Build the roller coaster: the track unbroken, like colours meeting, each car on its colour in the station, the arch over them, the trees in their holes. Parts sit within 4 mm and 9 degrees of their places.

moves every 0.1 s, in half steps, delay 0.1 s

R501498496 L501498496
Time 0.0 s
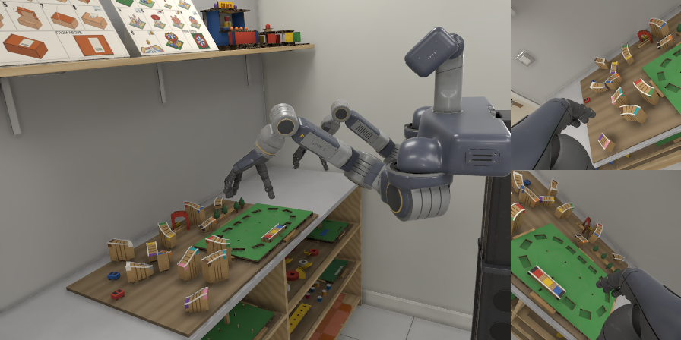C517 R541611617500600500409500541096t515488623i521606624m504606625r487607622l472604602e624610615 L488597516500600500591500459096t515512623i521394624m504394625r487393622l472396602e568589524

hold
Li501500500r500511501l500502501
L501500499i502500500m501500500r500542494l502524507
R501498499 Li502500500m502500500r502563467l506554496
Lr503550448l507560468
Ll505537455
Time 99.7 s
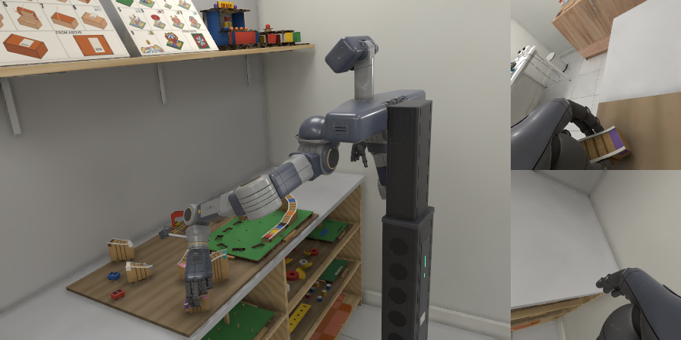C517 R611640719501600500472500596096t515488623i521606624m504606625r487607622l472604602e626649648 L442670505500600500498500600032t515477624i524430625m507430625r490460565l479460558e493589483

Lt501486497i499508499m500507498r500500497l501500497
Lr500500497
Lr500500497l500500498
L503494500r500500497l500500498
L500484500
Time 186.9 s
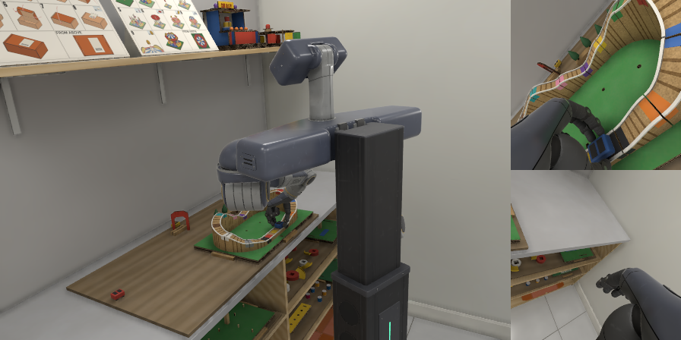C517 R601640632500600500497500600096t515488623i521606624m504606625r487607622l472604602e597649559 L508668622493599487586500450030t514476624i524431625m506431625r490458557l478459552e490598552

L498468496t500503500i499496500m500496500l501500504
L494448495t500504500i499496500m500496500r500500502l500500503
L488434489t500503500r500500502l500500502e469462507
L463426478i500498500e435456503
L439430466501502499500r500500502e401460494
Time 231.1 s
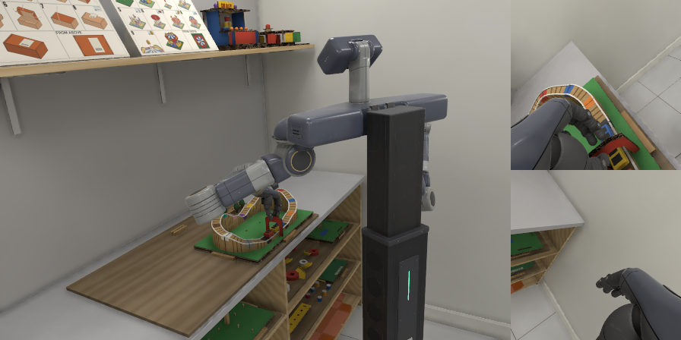C517 R656640680501600500510500599096t515488623i521606624m504606625r487607622l472604602e642649609 L503654613504600503440505420019t515470624i523436625m507436625r490459561l478460555e454605520

L478468558499480501500t500509500m500492500r500500502l501501503
L467480578499472501500r500500502e477484571
L464490586499468501500r500500502l500500502e480484573
L464494586501466501500r500500502
L466498583501466501500
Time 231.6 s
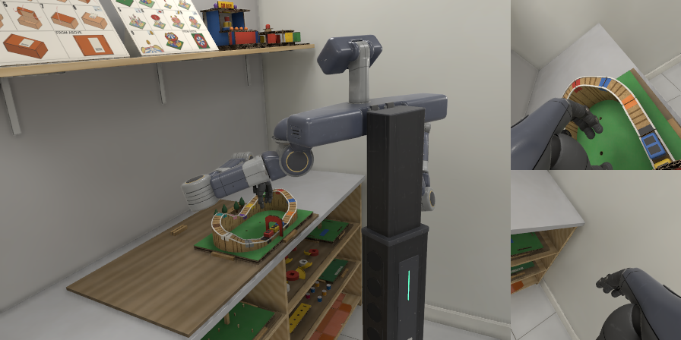C517 R655640680501600500510500599096t515488623i521606624m504606625r487607622l472604602e642649609 L495648632503600502460503408039t515481624i523426625m507426625r490459564l478461559e449601535

L467500578499466501500r500501501
L469500574499466501500e501496571
L469500574500466503500e504494568
L469502574501466501500e508496566
L469500574501464501500e512498570
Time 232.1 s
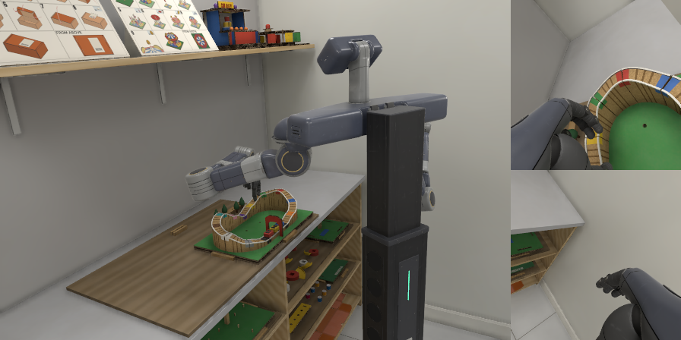C517 R656640680501600500510500599096t515488623i521606624m504606625r487607622l472604602e642649609 L486648654501600502491502400039t515481624i523426625m507426625r490460566l478461560e449600554

L469500574499464501500e515496570
L469502574499466501500e520492574
L467502578499466501500e525492577
L465502581500466500500e531494576
L464508586501468501500e540494581
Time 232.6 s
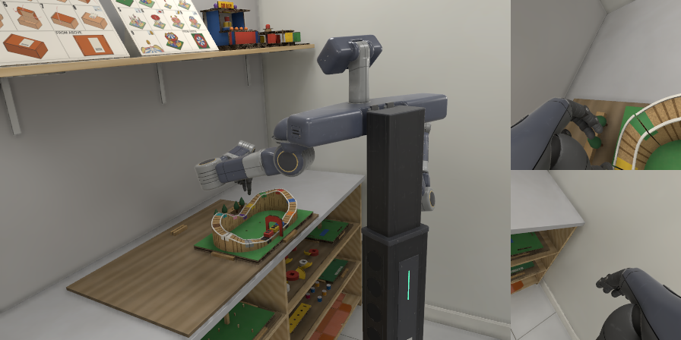C517 R656640680501600500510500599096t515488623i521606624m504606625r487607622l472604602e642649609 L477649676501600500525500403039t515481624i523426625m507426625r490460566l478461560e453598574

L465516584500470503500e548496584
L470524570499474501500e547500567
L476528551500482500500
L485530529501490501500
L492528512
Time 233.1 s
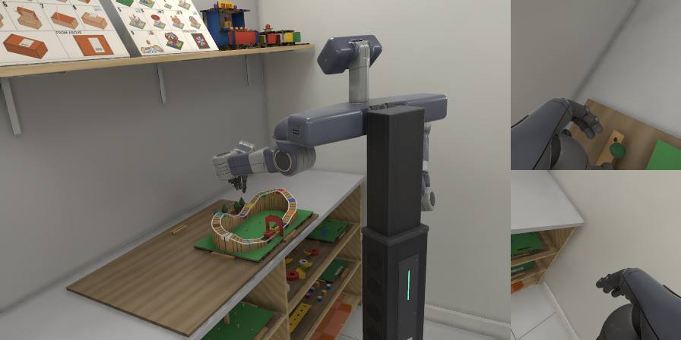C517 R656640681500600500510500599096t515488623i521606624m504606625r487607622l472604602e642649609 L469655695500600499546499411039t515481624i523426625m507426625r490460566l478461560e465598593

L496516502
hold
hold
L500508497
L500520497
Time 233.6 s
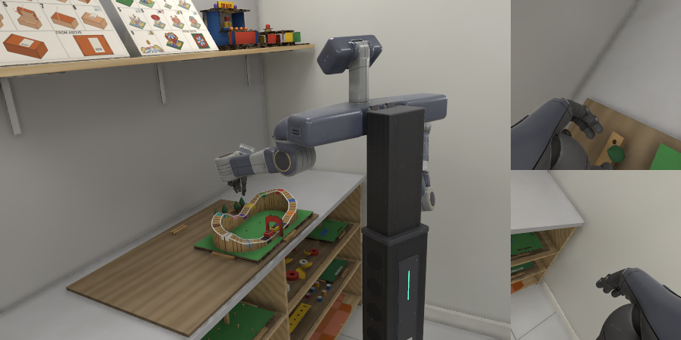C517 R656640680500600500510500599096t515488623i521606624m504606625r487607622l472604602e642649609 L468658696500600500547500412039t515481624i523426625m507426625r490460566l478461560e467600595

L501532499
L500540497
L500540497
L500536497t500495500i500503500m500505500
L500524497t500488500i500511500m500512500
